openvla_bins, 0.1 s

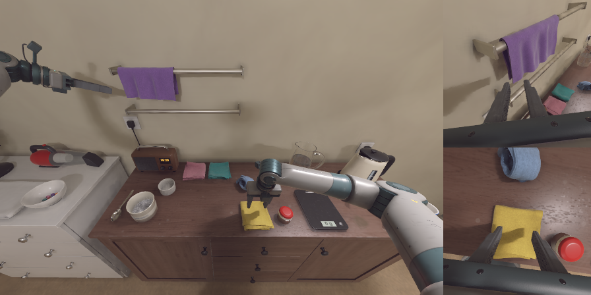R 164 267 687, -1 72 70, 100 0 1, 65. L -501 -252 645, 62 -4 79, 73 39 -55, 30. Base. Head 0 35. Camera 801, 0 -82 -58

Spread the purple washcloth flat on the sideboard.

119 114 126 135 121 127 130 128 128 128 128 128 128 61 128 128 128 128 128
